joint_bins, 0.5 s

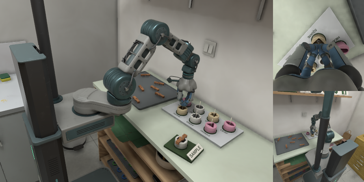R joints 54 -52 33 98 0 49 -6, 569 -154 82, 0 0 -100, 100 7 0, 0, tips 0 -8 158, 9 0 158, 0 8 159, -8 0 159. Torso joints 590. Base. Camera -273 -868 713, 51 72 -47, 82 -57 3

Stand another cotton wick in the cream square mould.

128 128 129 128 128 127 128 20 127 113 132 146 128 134 126 150 135 108 128 135 128 128 128 128
